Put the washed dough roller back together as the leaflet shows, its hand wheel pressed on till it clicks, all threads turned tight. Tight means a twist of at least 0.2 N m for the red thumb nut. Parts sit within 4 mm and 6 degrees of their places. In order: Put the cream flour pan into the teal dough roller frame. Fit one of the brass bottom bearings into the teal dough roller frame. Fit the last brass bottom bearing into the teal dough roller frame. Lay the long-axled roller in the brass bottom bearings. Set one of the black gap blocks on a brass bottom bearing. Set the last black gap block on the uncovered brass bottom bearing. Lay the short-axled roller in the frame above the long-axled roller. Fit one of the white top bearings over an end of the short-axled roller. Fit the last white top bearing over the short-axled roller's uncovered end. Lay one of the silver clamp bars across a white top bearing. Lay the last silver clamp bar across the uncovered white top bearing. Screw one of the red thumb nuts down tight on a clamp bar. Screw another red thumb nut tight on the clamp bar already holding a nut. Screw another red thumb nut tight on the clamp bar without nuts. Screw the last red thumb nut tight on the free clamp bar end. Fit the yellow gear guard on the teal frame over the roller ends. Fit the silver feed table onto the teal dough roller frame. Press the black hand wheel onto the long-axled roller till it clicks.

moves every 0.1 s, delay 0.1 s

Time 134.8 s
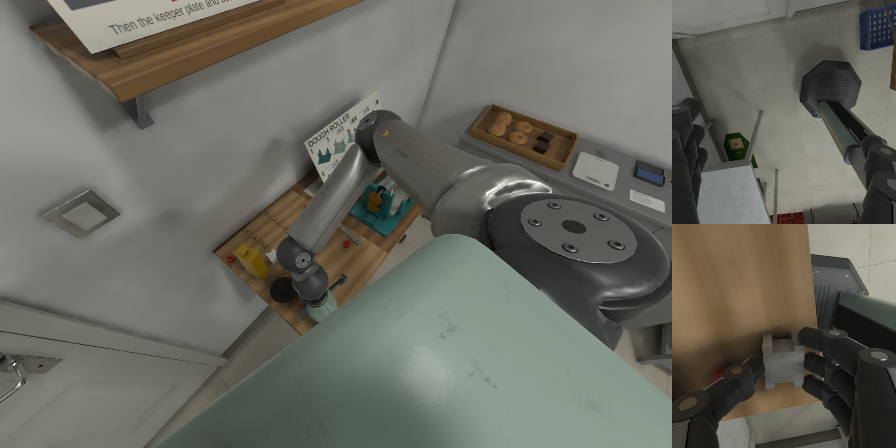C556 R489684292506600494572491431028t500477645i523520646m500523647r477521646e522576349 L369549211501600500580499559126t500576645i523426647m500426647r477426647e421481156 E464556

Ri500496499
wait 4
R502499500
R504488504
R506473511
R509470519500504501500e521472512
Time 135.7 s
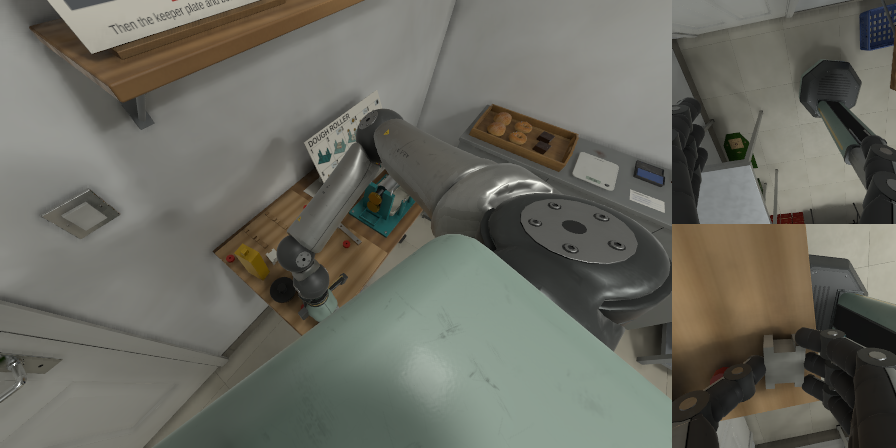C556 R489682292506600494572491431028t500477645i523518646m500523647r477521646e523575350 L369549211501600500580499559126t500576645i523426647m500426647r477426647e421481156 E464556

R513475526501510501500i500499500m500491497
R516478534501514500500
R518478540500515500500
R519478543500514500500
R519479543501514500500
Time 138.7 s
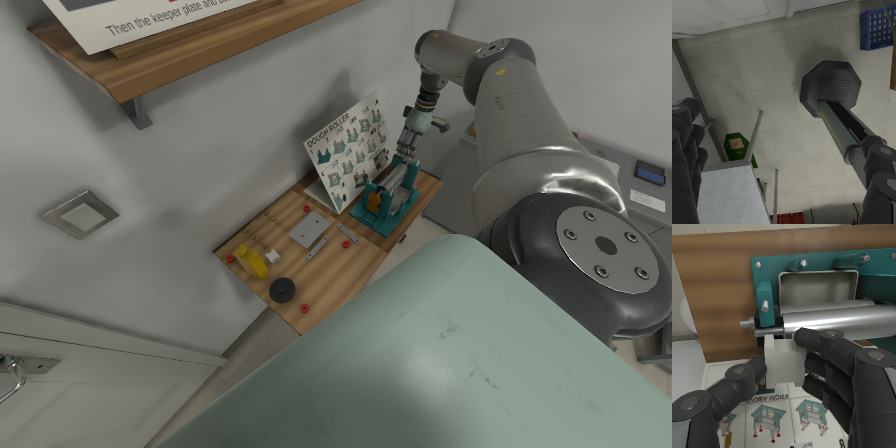C557 R564642422494600493438491422028t500478645i523517646m500523647r477521647e563552354 L369549211501600499580499559126t500576645i523426647m500426647r477426647e420481155 E464556

R502506501
hold
R501499498
hold
R500501498501499500500
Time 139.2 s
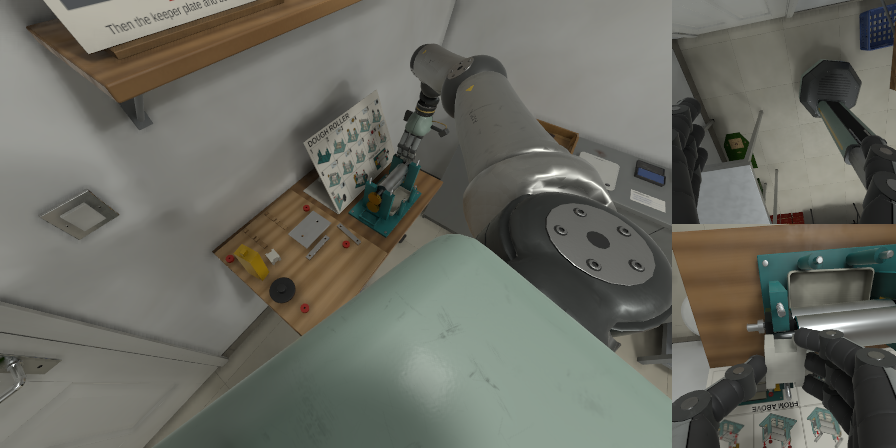C557 R565646424494600493438491422028t500478645i523517646m500523647r477521647e559556355 L369548211501600500580499559126t500576645i523426647m500426647r477426647e421481156 E464556

R500502497501496500500
R501503497500495500500
R502503498500495501500
R501502498
R500501498500499500500
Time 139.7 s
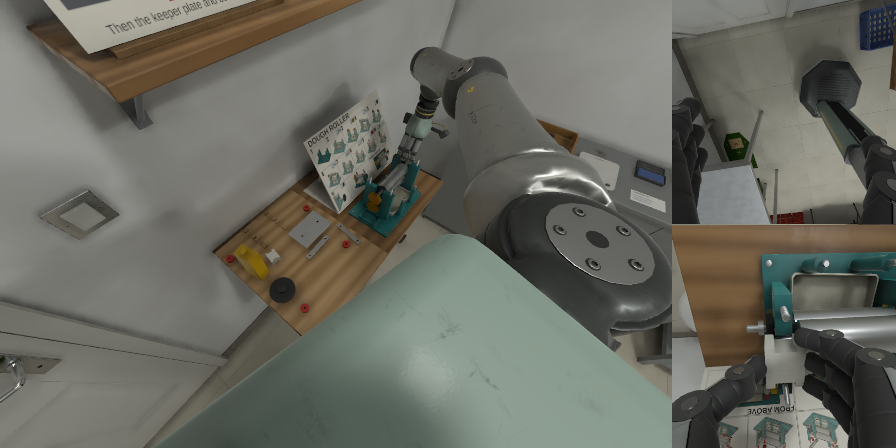C557 R565648424494600494443491418028t500478645i523517646m500523647r477521647e559557355 L369548211501600500580499559126t500576645i523426647m500426647r477426647e421481156 E464556

R500502498
R500503498
R500504498i500499501m500487496
R500504498
hold
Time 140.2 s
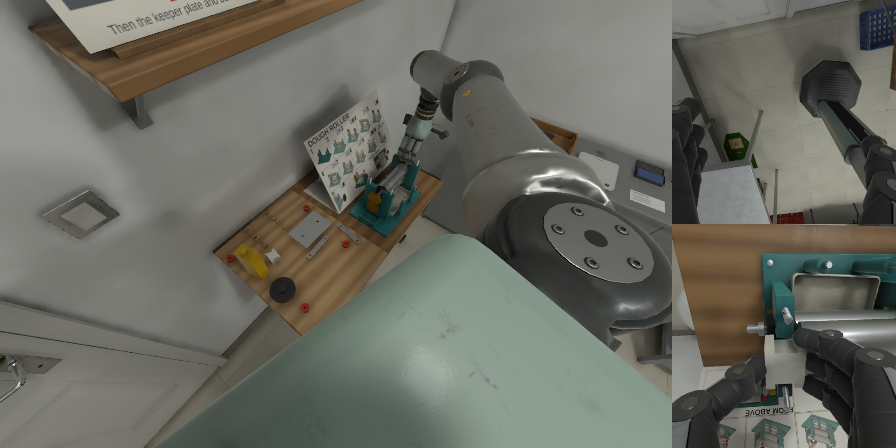C556 R566649425494600494444491418027t500478645i523516646m500523647r477521646e559558355 L369548211501600500580499559126t500576645i523426647m500426647r477426647e421481156 E464556

hold
R500500498501500499500
R500495498503499499500
hold
R501498498
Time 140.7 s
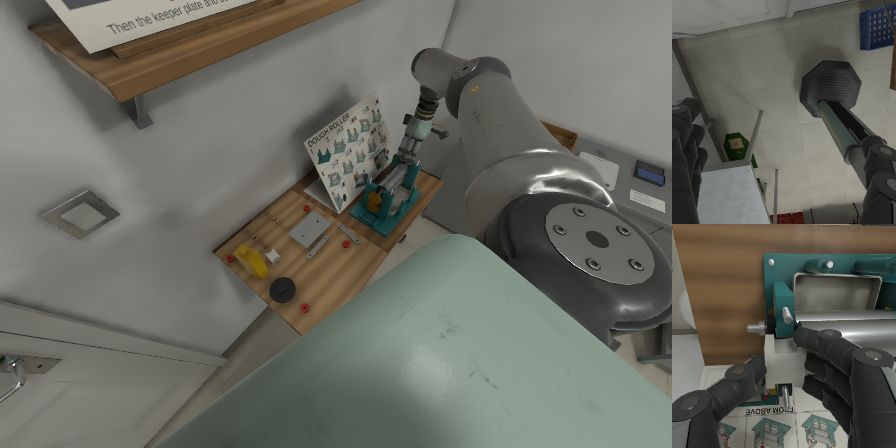C557 R566648424495600495444493417028t500478645i523517647m500523647r477521646e562555354 L369548211501600500581499559126t500576645i523426647m500426647r477426647e421481156 E464556

hold
hold
hold
hold
hold
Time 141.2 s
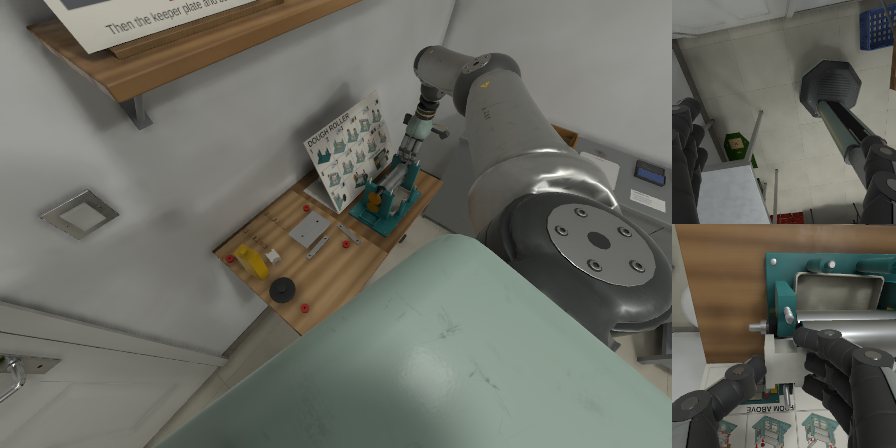C557 R566648424495600496444494417028t500478645i523517647m500523647r477521646e563555354 L369548211501600500580499559126t500576645i523426647m500426647r477426647e421481156 E464556

R499498496
hold
hold
hold
hold
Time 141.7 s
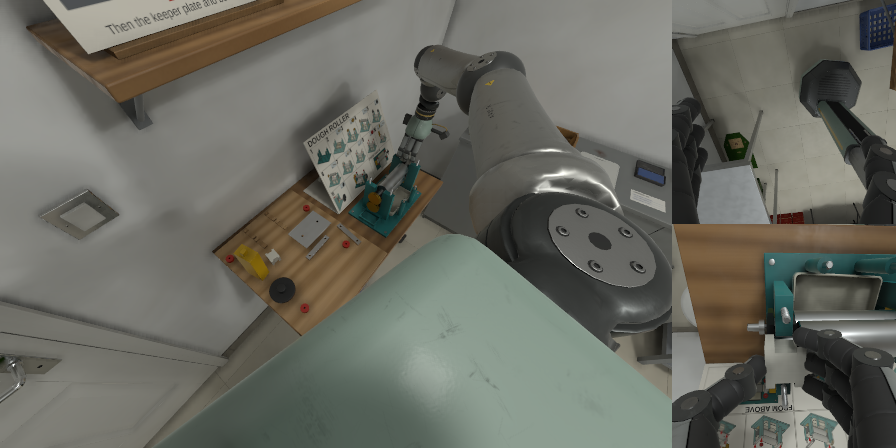C557 R565648424495600496444494417028t500478645i523517647m500523647r477521646e564554354 L369548211501600500580499559126t500576645i523426647m500426647r477426647e421481156 E464556

R499499498
hold
R500500498
R500501498
R500503498
R500504498
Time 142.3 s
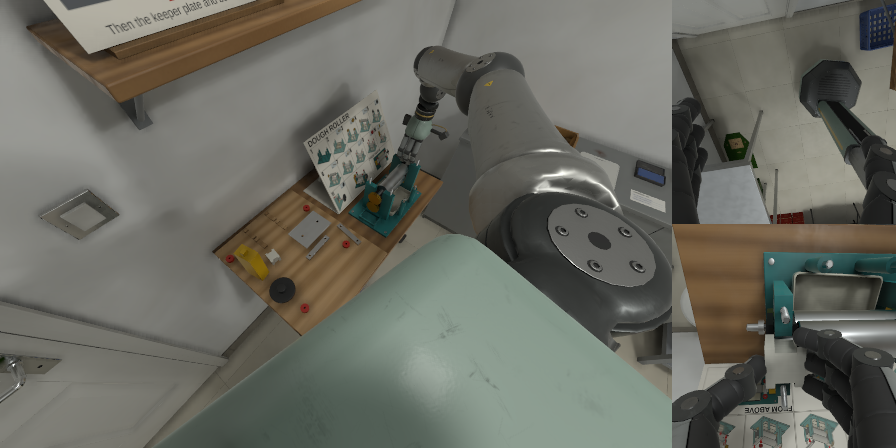C557 R565649424495600496444494417028t500478645i523517647m500523647r477521646e564555354 L369548211501600500580499559126t500576645i523426647m500426647r477426647e421481156 E464556

hold
hold
hold
R500504498
R501509498500499501500
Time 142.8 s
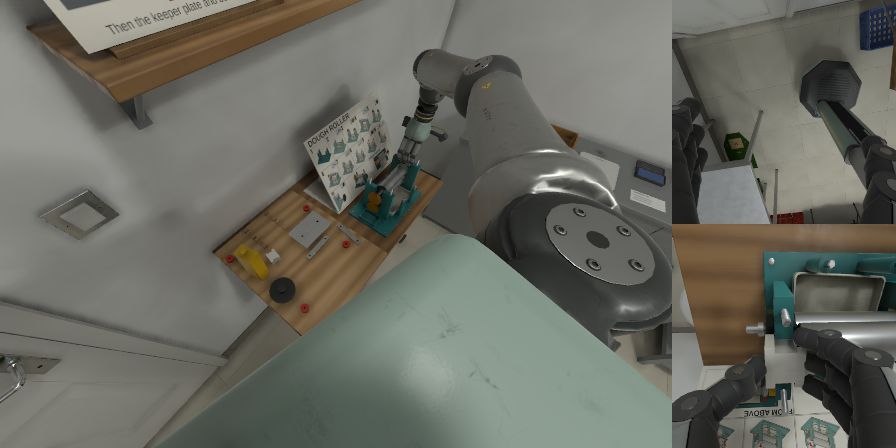C557 R565650424495600496444494417028t500478645i523517647m500523647r477521646e564555354 L369548211501600500580499559126t500576645i523426647m500426647r477426647e421481156 E464556

R501507498
hold
hold
Rt500508498m500493499r500495499
Rt500501500m500500501r500499500
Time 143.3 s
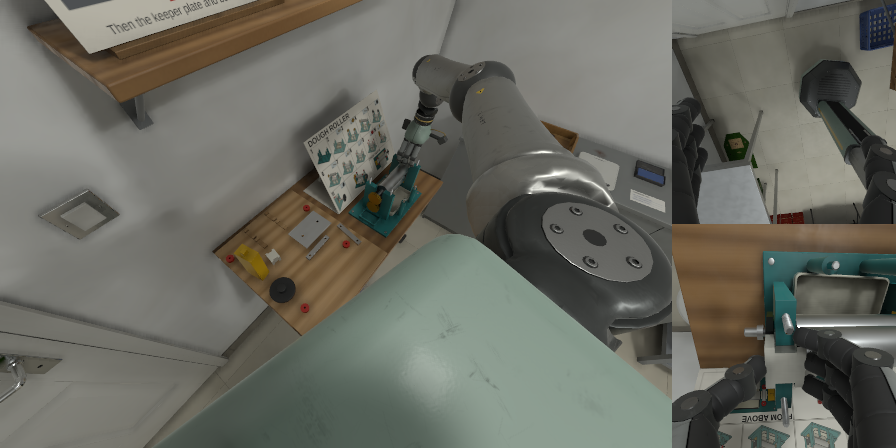C557 R565653424494600496445493417028t500478645i523517647m500523647r477521646e563558354 L369548211501600500580499559126t500576645i523426647m500426647r477426647e421481156 E464556

Rt500499500i500501500m500501500r500501500
R501501498
Rt500500499i500502500m500501500r500501500
Rt500499499i500503500m500502500r500501500
Rt500496499i500507500m500506500r500505500
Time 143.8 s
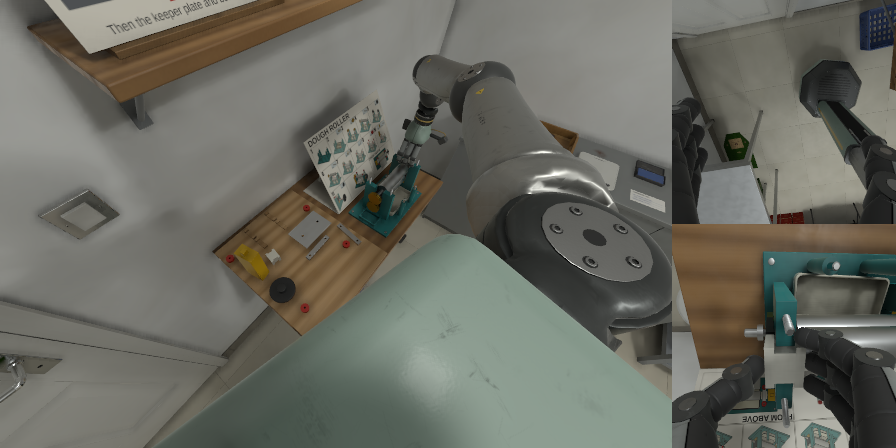C557 R566653424494600496445493417031t500475645i523518646m500524646r477523647e563558354 L369548211501600500580499559126t500576645i523426647m500426647r477426647e421481156 E464556

R500498498t500491500i500515500m500511501r500508500
R496483495t500491500m500513501r500508500
R490468491500498500500t500494500i500508500m500508500
R481470483500489501500m500501500
R470482476500478501500m500497500
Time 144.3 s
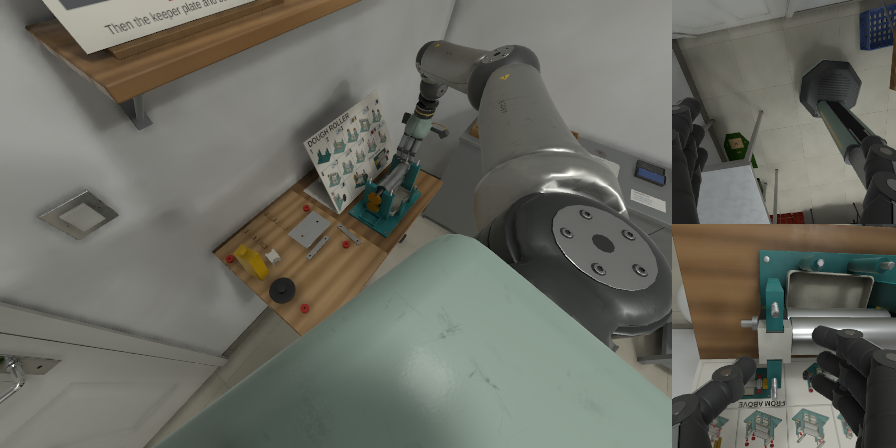C557 R563645421494600496448493415051t500467645i523531647m500535647r477531647e568552352 L369548211501600499580499559126t500576645i523426647m500426647r477426647e421481155 E464556

R461491471501471501500m500496500
R456497468500469502500
R454499467500469502500
R454499467500470502500
R455499467500470503500
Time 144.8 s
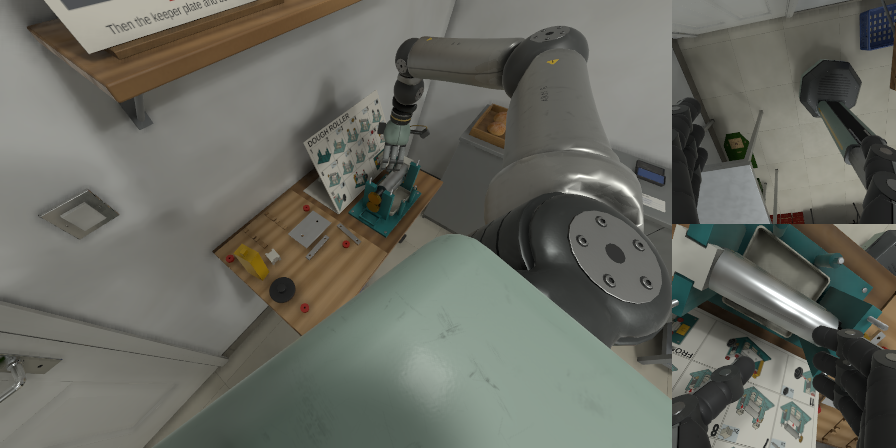C557 R540642406495600493500493400048t500466645i523531647m500532647r477531647e578545349 L369548211501600499580499559126t500576645i523426647m500426647r477426647e420481156 E464556

R456499467500470503500
R455499467500471503500
R455499467500471503500e482494506
R455502467499470503500e479493507
R456504468499470503500
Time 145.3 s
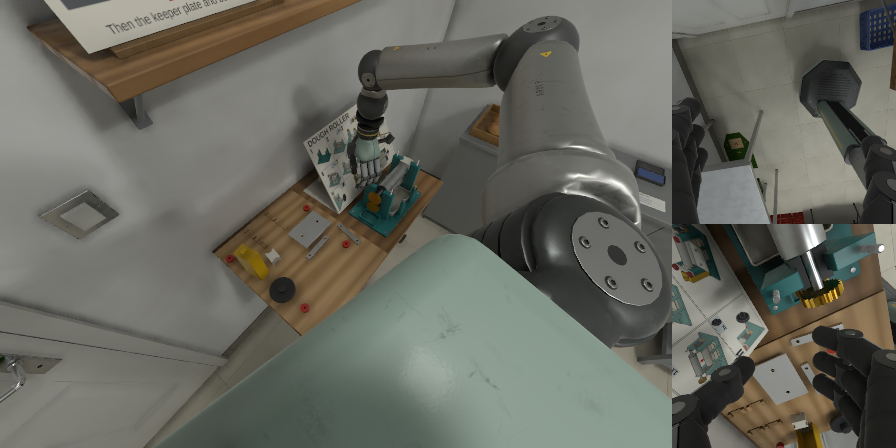C557 R515642388495599490555495416048t500466645i523531647m500532647r477531647e574542351 L369548211501600500580499559126t500576645i523426647m500426647r477426647e421481156 E464556

R457509468500470503500
R457513469500470504500
R458517469500470505500
R460519471500471505500
R460520471500471504500e461506505
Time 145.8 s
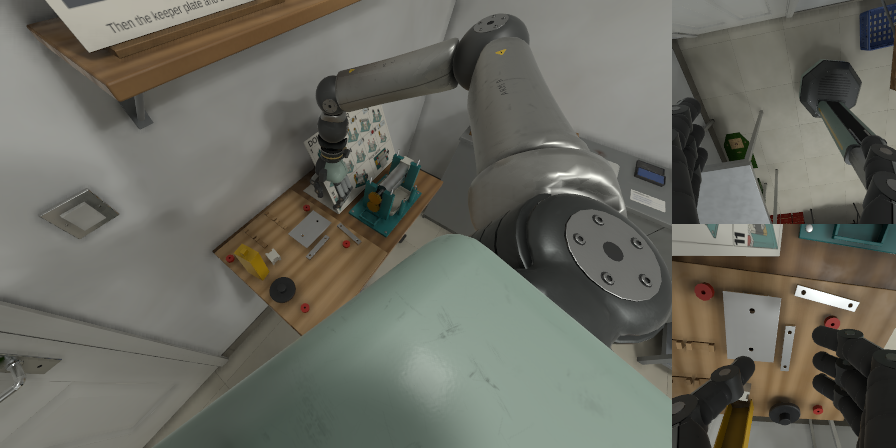C557 R489650370495599487594500465048t500466645i523531647m500532647r477532647e556544355 L369548211501600500580499559126t500576645i523426647m500426647r477426647e421481156 E464556

R458521471500470504500e457505504
R459521471500470505500
R459520471500471505500
R459521470500471505500
R460520471500471505500
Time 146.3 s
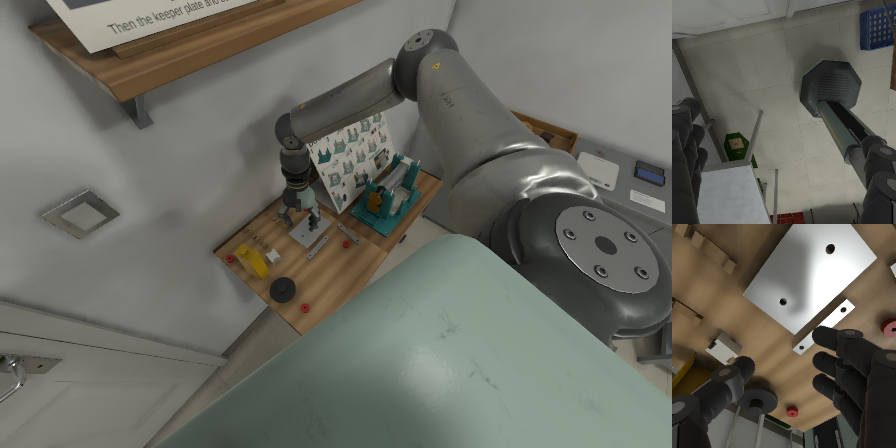C557 R468661355496599484598507516048t500466645i523531647m500532647r477532647e536548356 L369548211501600500580499559126t500576645i523426647m500426647r477426647e421481156 E464556

R462520472500468506500
R464519474500468506500
R468520477500476505500
R474519481501486504500
R486512489
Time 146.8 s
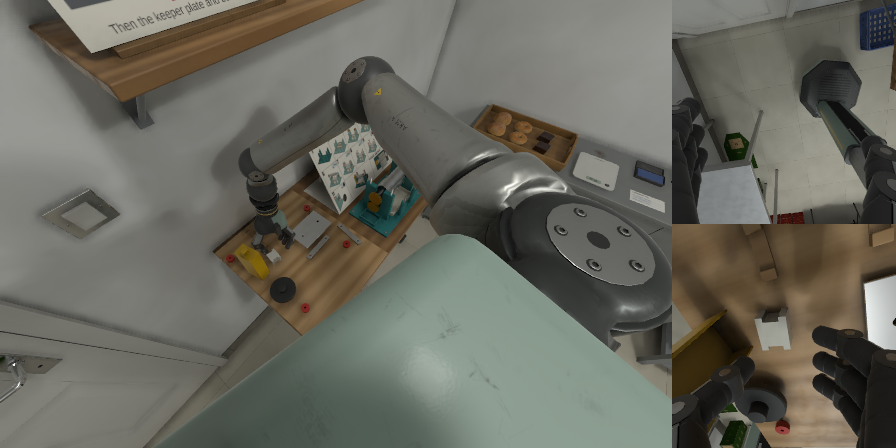C556 R448673341496598481576515563048t500466645i523531647m500532647r477532647e514554350 L369548211501600500580499559126t500576645i523426647m500426647r477426647e422481156 E464556

R497503496500498501500
hold
hold
hold
R501500500
